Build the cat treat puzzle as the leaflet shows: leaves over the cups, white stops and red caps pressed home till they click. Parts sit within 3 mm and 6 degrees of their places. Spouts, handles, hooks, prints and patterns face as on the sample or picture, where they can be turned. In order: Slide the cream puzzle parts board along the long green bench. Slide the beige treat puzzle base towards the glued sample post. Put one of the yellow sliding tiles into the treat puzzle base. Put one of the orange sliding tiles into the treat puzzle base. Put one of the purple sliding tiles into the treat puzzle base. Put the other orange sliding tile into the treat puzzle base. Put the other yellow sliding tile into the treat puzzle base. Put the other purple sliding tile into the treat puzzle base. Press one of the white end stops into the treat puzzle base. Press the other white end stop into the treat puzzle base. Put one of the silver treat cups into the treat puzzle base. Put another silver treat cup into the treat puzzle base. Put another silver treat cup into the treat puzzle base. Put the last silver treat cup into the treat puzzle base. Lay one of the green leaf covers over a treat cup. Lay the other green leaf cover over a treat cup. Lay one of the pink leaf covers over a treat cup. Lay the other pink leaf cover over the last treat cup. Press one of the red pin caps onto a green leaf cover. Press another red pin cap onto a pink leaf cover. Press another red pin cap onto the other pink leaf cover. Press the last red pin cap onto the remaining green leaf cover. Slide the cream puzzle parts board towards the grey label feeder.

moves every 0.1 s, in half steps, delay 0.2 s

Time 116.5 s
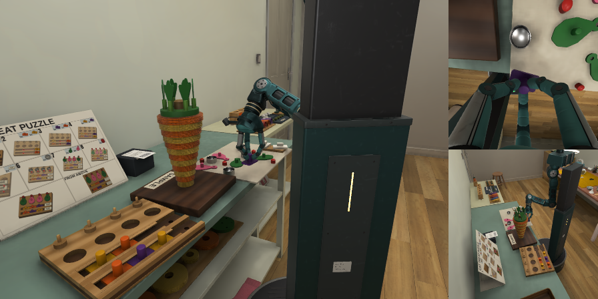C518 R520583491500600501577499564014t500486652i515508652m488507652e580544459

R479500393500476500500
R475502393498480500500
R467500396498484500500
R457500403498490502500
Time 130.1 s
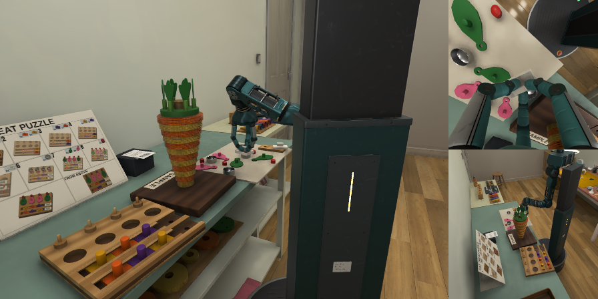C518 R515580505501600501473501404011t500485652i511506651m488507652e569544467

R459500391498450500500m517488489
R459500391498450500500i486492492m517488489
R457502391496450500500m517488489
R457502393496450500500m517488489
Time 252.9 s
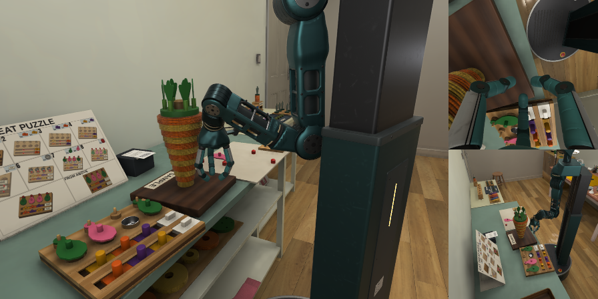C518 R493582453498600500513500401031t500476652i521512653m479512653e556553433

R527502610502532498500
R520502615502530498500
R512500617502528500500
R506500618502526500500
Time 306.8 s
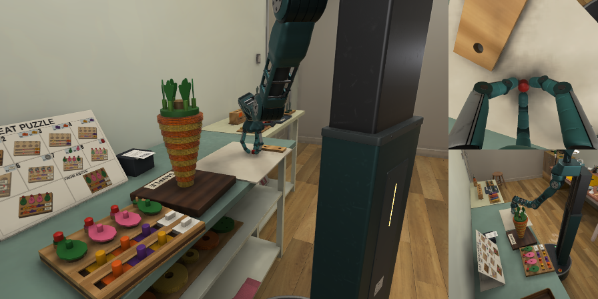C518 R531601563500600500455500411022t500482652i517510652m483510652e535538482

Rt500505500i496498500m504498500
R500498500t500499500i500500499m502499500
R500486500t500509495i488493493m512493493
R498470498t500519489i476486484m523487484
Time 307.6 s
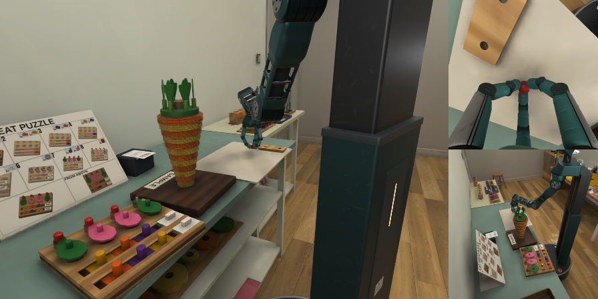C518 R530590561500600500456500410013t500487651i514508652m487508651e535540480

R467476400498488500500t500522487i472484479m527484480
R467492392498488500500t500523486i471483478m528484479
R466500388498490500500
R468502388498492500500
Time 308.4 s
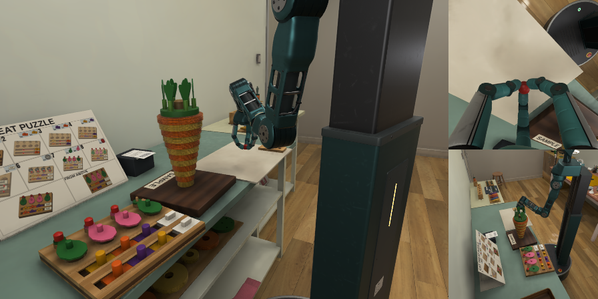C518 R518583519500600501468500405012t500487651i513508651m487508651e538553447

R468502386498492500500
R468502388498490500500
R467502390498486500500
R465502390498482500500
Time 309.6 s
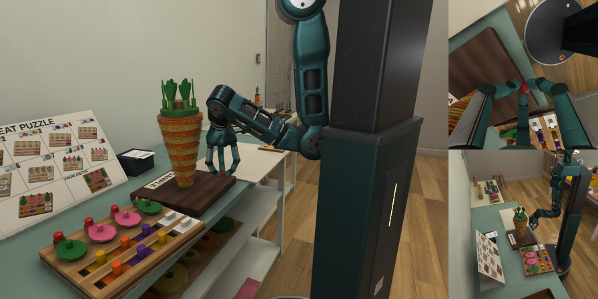C518 R493583451500600501517501401012t500487651i513508651m487508651e556553434

R422500411498462500500
R414502418498464500500
R405502428498466500500
R402500440498470500500m529484478
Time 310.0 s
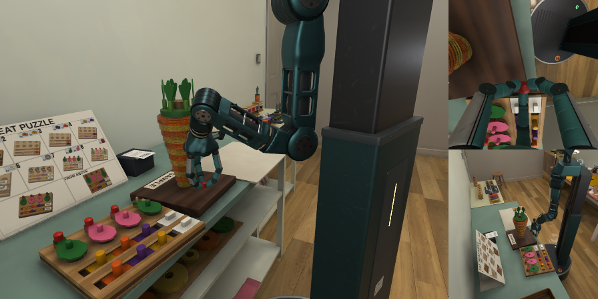C518 R477584433500600501543501410012t500487651i513508651m487508651e542554433

R393498459498470502500
R388498479498470502500
R388500510498470502500
R396500535498472502500
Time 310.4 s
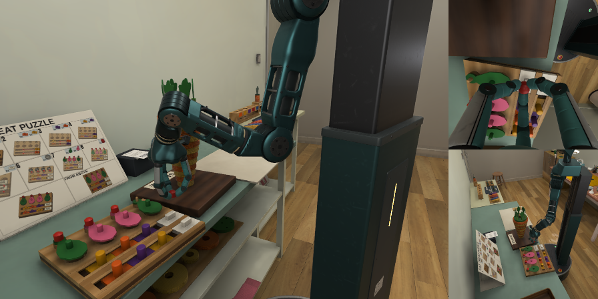C518 R456584424501600501562500421012t500487651i513508651m487508651e525551427

R411502554498474502500
R428506561500478502500
R453512549500484502500
R474516528500492502500
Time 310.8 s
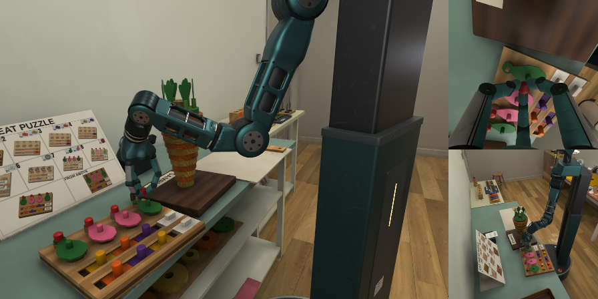C518 R437584432501600500575499434012t500487651i513508651m487508651e512547429

R491512513t500520488i473485481m527486481
Rt500515492i479488487m521489487
hold
hold
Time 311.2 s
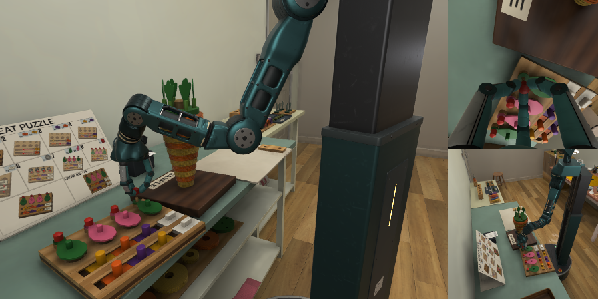C518 R433586436500600500578500437013t500487651i514508651m487508651e510547431

R496506500
R494514500
R496518500500498500500
R500520500
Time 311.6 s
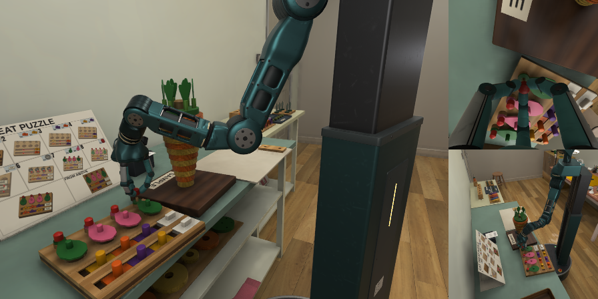C518 R433588436500600500578500437013t500487651i514508652m487508651e510547431

R500520500
R500524500t500517491i477488486m523488485
R502534500t500519489i475486483m526486482
R500532500t500520488i476487483m532483476
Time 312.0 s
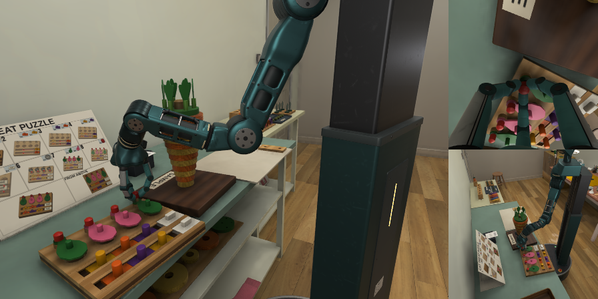C518 R433591436500600500578500438012t500488651i511506650m485509652e511547431

R500530498t500517489i479488484m525486481
R502534498t500516490i478487484
R504534500i478487484
R504532500m524486483
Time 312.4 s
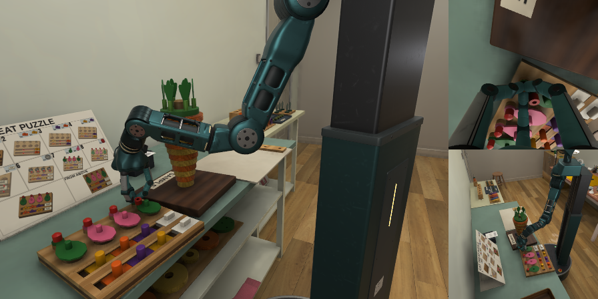C518 R432593437498600500578502438001t500494648i508504648m491505648e511547431

R504524500
R506512500
R506502500
R506494500
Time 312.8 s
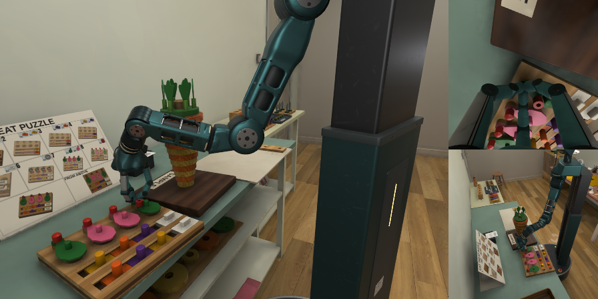C518 R432593437499600500578501438001t500494648i508504648m490506649e511547431

R504494498
Ri478487483m525485481
hold
hold
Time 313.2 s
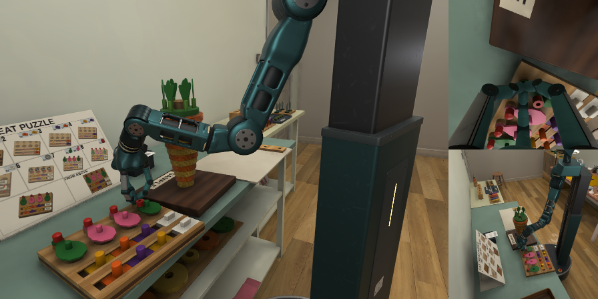C518 R433593436500600500578500438001t500494648i508505649m490506650e511547431

Rt500511493i482490487m520489486
R500498500t500504498i494496496m507496496
Rt500499500i501500500m499500500
R500496500t500499500
R500494500t500498500i501501500m499501500
R500494500t500498500i501501500m499501500
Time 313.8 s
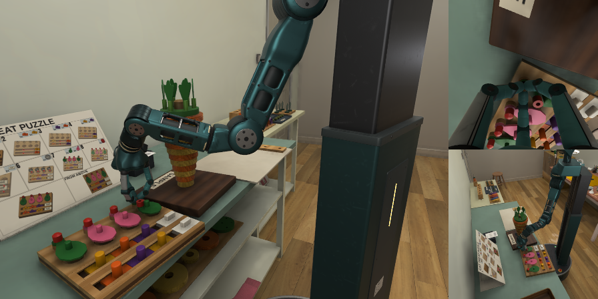C518 R433592436500600500578500438005t500492649i510506650m488507650e511547431

R502488500t500492501i505503500m495503500
R504480500t500490502i507504502m494504501
R502476498500502500500t500490502i507504502
R502478498t500493502i505503502m497502501
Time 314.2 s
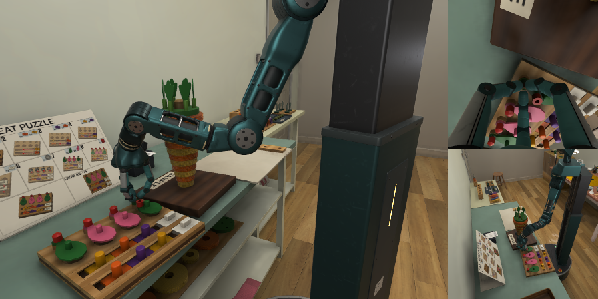C518 R433590436500600500578500438016t500485650i514508650m484509651e511547431

R502486500m498501501
Rt500498501i502501501
hold
Rt500499501
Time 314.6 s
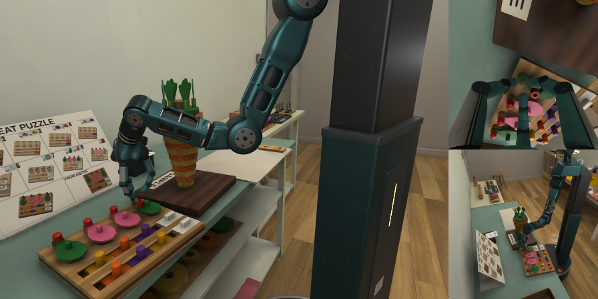C518 R433587436500600500578500437027t500478652i519511652m481511652e510547431

Rt500502501i498499501m501499501
Rt500504500i496498500m503498500
R498498500t500505500m504498500
Rt500505500i495497500m504498500
Rt500505500i496498500m504498500
Rt500505500i496498500m504498500
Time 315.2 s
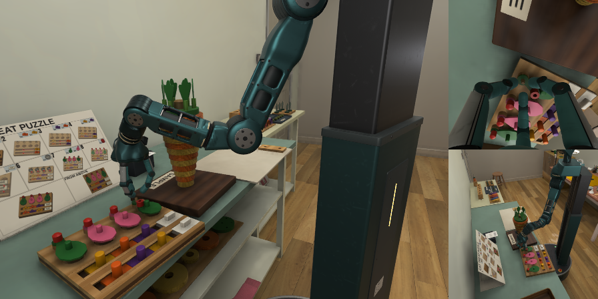C518 R433586436500600500578500437020t500482653i516509652m484509652e510547431

R502502500t500505500i495497500m504498500
R502510500m504498500
R500516500t500502499i497498499m503499499
R500520500t500507497i491495495m509495496
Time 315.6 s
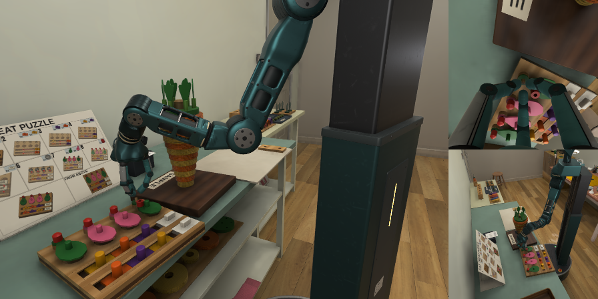C518 R433587436500600500578500437009t500488653i511506653m488507652e510547431

R500522500t500501500i499500500m502499500
R500522500t500499501m500500501
R502520500i502501501
R502518502m499500501
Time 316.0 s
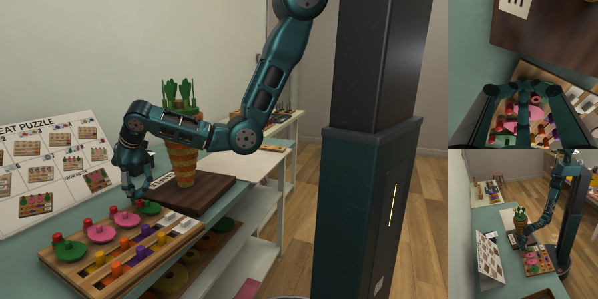C518 R433591436500600500578500437001t500491652i507504652m492505651e511547431

R500510502
R500502502
R500492502
R500478502m502499500
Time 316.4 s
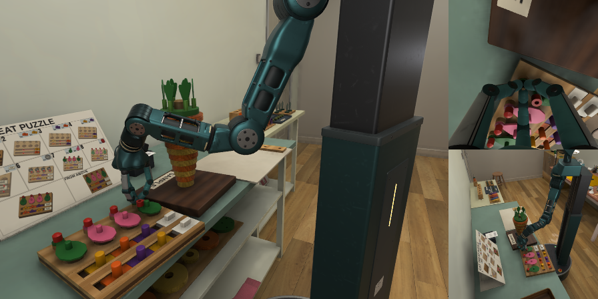C518 R433592436499600500578500437005t500490653i509505652m490506653e511547431

R500464500
R502466500
R500476500
hold
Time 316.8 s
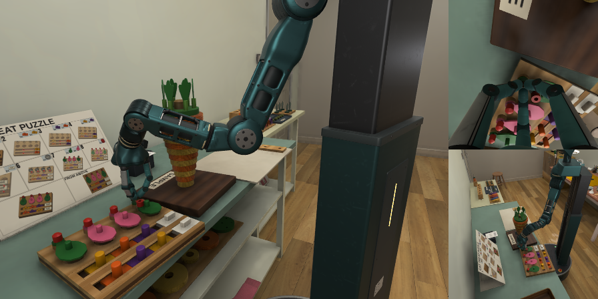C518 R433587436500600500578500437004t500490653i509505652m491505653e510547431

hold
hold
hold
R500500494500506500500t500498500i502501500m497501500
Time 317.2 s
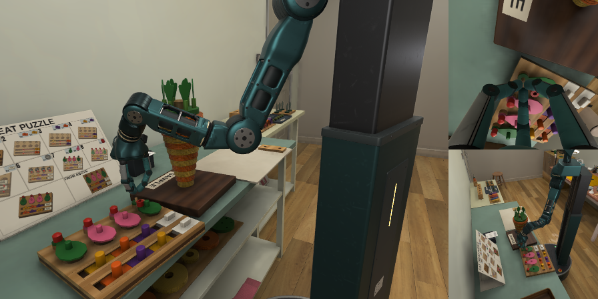C518 R433585436500600500578500437004t500490653i509505652m491505653e510547431

R497500488500514500500t500492500i507504500m493504500
R497500480500530500500t500487500i511507500m488507500
R498500474498544502500t500488500i510506500m489506500
R502500472496558504500
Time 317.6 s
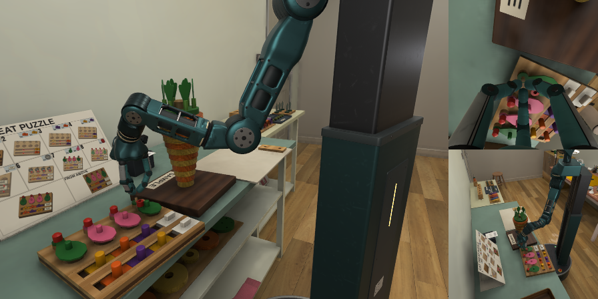C518 R433585435500600500573500432013t500485653i513507652m488507653e508546429

R508500473496568504500
R513500479496572504500
R517502485496570506500
R520502493497564508500
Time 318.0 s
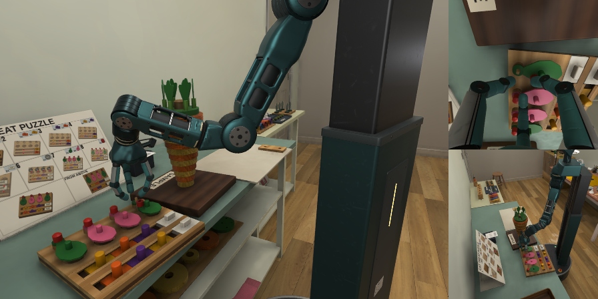C518 R434585429497600498538500407032t500475653i521512652m479512653e505544426

R520502497499554508500
R514500499498540504500
R510500499500524502500
hold
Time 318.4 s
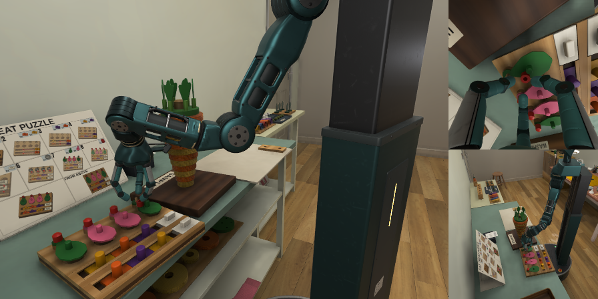C518 R437586427490600499496499400033t500475653i521512652m479512653e505544425

R502500500500502500500
hold
hold
R498512502500500496500
R496524502499500492500
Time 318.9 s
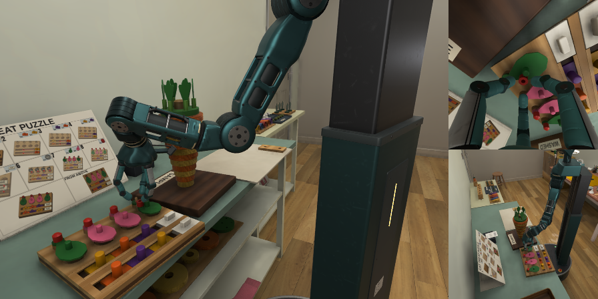C518 R438586427490599500488498401033t500475653i521512652m479512653e505544424

R496530502499500490500
R498526502501500490500
R500518500
R500508500500500498500
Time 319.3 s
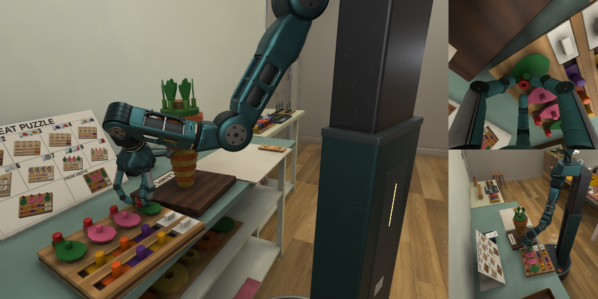C518 R438590428495600500488499401033t500475653i521512652m479512653e502542424

R500502500
hold
hold
Rt500505500i496498500m505497500
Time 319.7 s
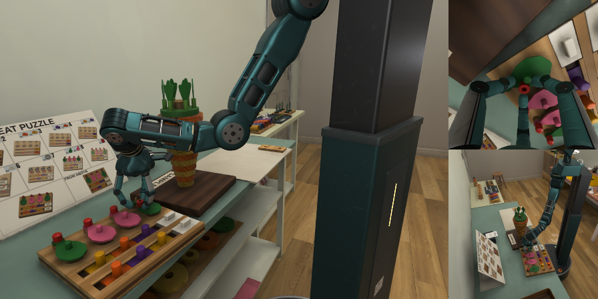C518 R438592428497600500488499401033t500475653i521512652m479512653e502542424

hold
Rt500505500i496498500
Rt500505500i496498500m505497500
Rt500505500i496498500m505497500
Rt500505500i495497500m505497500
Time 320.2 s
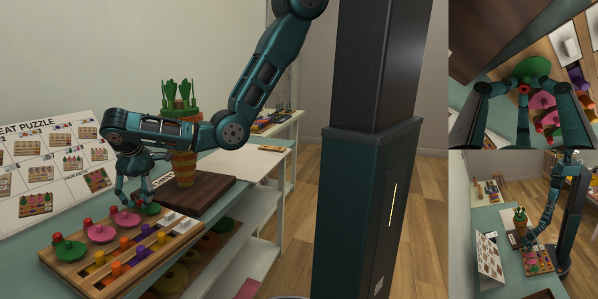C518 R438592428497600500488499401023t500481653i518510652m483510653e502542424

Rt500505500i495497500m505497500
Rt500502499i497498498m503498498
Rt500506497i491495495m508495495
Rt500510495i486492492m513492492
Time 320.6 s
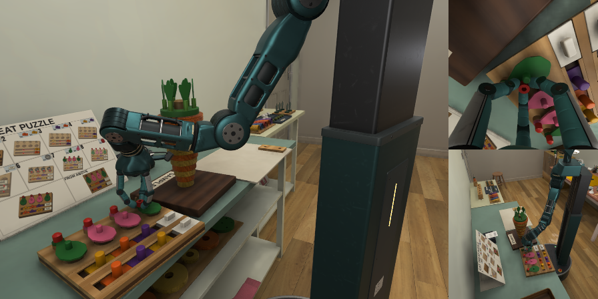C518 R438592428497600500488499401016t500485653i516509654m487508654e502542424

Rt500511494i486492492m514492492
hold
hold
Ri486492492
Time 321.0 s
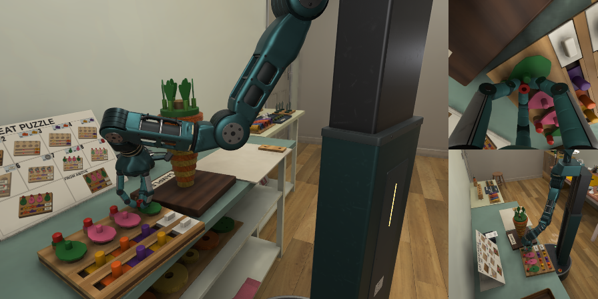C518 R438592428497600500488499401013t500486652i515509652m488507652e502542424

R500492500
R496480500500498500500
R496466500500492506500
R502456504501484512500
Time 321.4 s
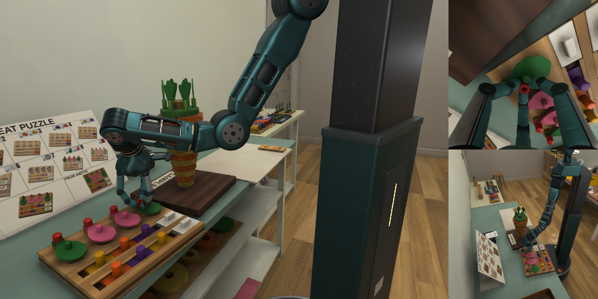C518 R438591428497600500488499401013t500486652i515509652m488507652e501542424

R524460506503474516500
R555474506503468518500
R587488508503470514500
R607496513501476508500
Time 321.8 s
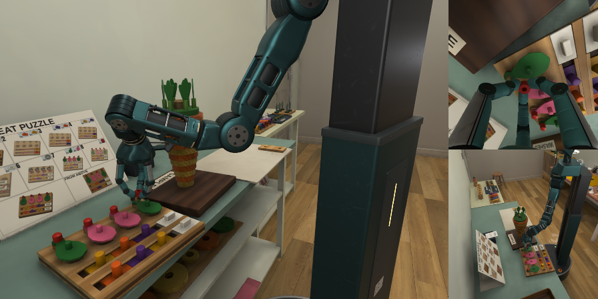C518 R440583429488599500502500400013t500486652i515509652m488507652e511547426

R618502520498484502500
R620504532
R618506550496502496500
R615508566493512492500
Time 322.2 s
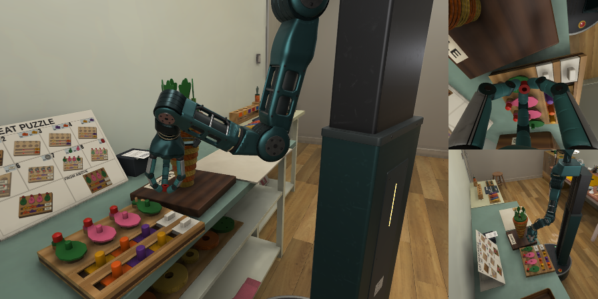C518 R462582432483599498517501401013t500486652i515509652m488507652e536554432

R608508579491522491500
R594506586493528492500
R578504593496530496500
R561504598498530500500
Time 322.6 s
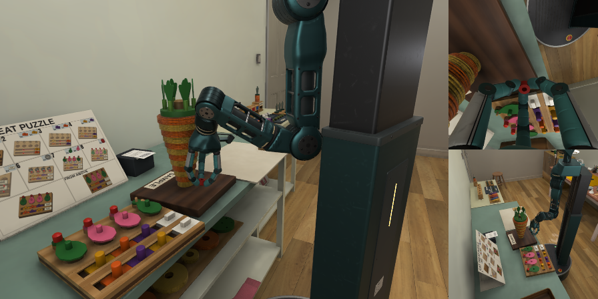C518 R485584446487599494507495400013t500486652i515509652m488507652e556553433

R551502601498528502500
R547502603500526502500
R547500605500526502500
R547502605500526502500
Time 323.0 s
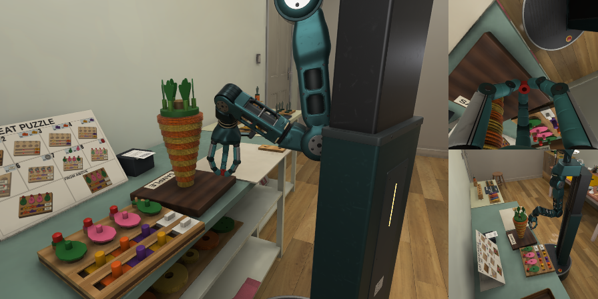C518 R498584466485599494487492401013t500486652i515509652m488507652e559552426

R551502607500524502500
R551500607502520502500
R553500605502518502500
R555500605502516502500
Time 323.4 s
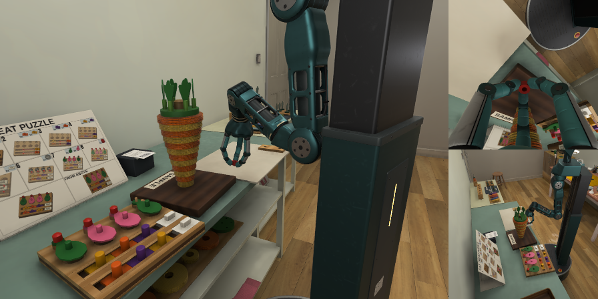C518 R509585487482598495470490405013t500486652i515509652m488507652e549553426

R557500602500516502500
R559502602500514504500t500509496m513494493
R559506598501518514500m513494493
R557512598502522532500m513494493
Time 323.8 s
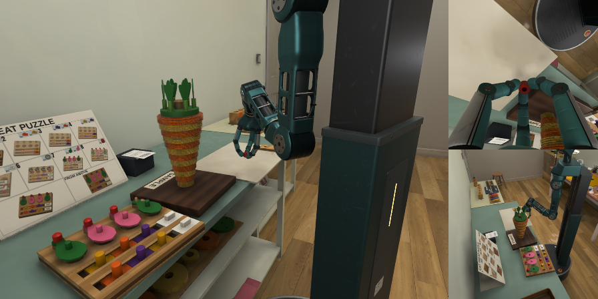C518 R520585508479598497459489409013t500486652i515509652m488507652e543554439

R555520599503530552500m513494492
R553526599507534572500m513494492
R548530593511536579500m513494493
R542532583515536577500m513494493
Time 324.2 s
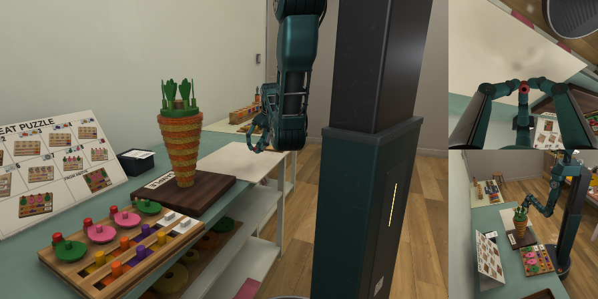C518 R531588529453588503449476417013t500486652i515509652m488507652e546552451

R533538568516530565500m513494493
R521546547515522551500m513494493
R512546527512514533500m513494493
R505538512507508520500i486491492m513494493
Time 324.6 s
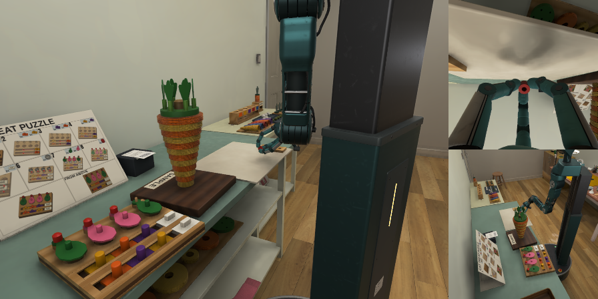C518 R539594546419553524449457425013t500486652i515509652m488507652e554550457

R500522504505504508500m513494493
R498508500502502502500m513494493
R498502498m513494493
R498500498500500500500m513494494
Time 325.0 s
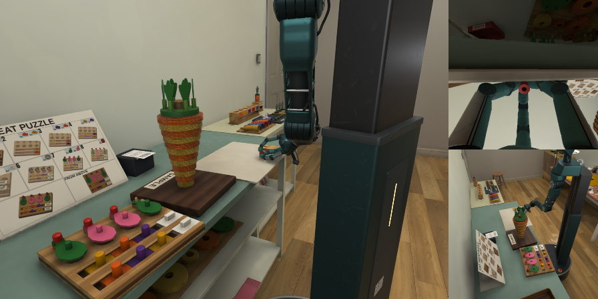C518 R540600548414541531452454425013t500486652i515509652m488507652e555549459

Ri486491492m513495494
Rt500505498i493495497m507497497
R500502500t500499500i499500500m500500499
Ri501500500m499500500
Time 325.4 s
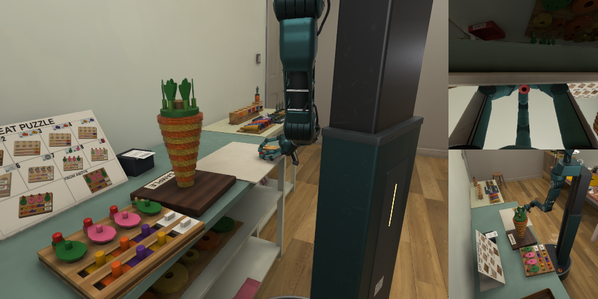C518 R539600548414541531452454425013t500486652i515509652m488507652e555549459

R500500500t500499500i501501500m499501500
R500496500t500498499i502501499m499501499
R500492500t500497499i503502499m498501499
R498486500500500498500t500491500i508505500m492505500
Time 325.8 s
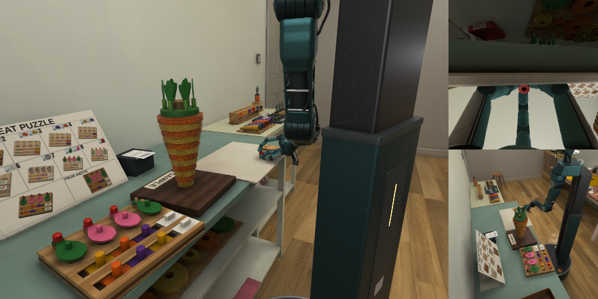C518 R539600548414541531451454426017t500484653i516509653m486508653e555549459

R498482500497500492500t500487500i512507500m487507500
R496478500493500480500t500489501i508505501m489506501
R496470500488500465500i504502500
R494470500480498447500
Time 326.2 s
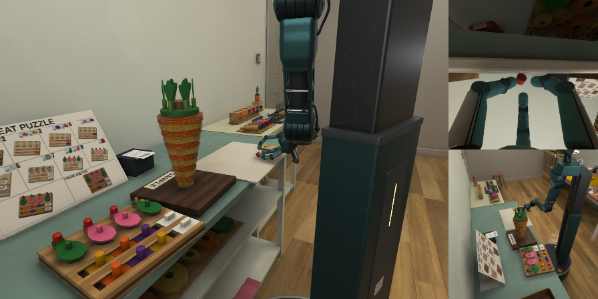C518 R539597548416545530450455426038t500473652i525515652m478513652e554550457

R492480503473498430500t500499500
R490490505471500420500
R490494507470500414500
R490494507473500420500
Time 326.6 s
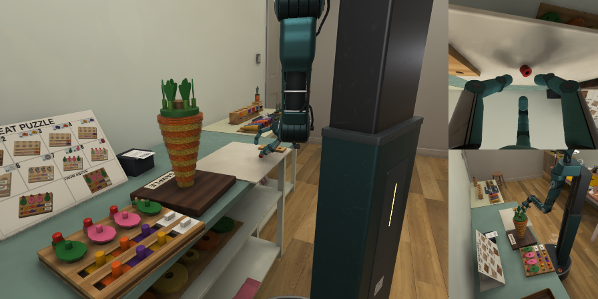C518 R539593548441578520434468432045t500469653i527516652m474515653e548549461

R492496505475500433500
R496498502483500451500
R498498500488500469500
R500500500493500482500
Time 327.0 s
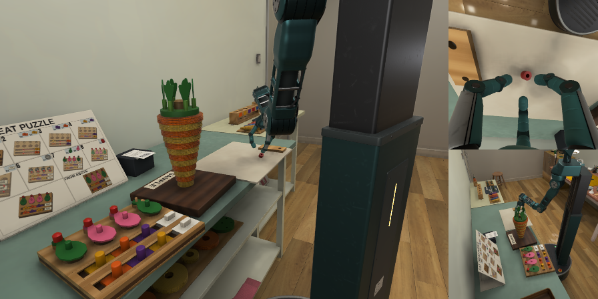C518 R538593549489599504424494436045t500469653i527516652m473515653e539545471

hold
hold
hold
R510504501
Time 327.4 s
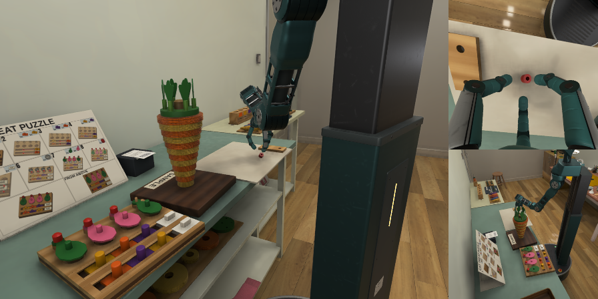C518 R538593549500600500423500436045t500469653i527516652m473515653e537544473

R520512505
R522526503
R516534499
R511524491
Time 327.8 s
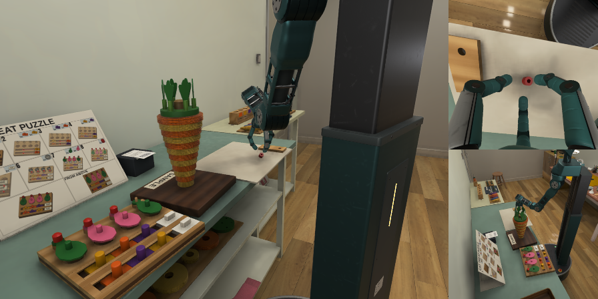C518 R541594549500600500423500436045t500469653i527516652m473515653e538544473

R509506487
R509494485
R509492485
R509494483
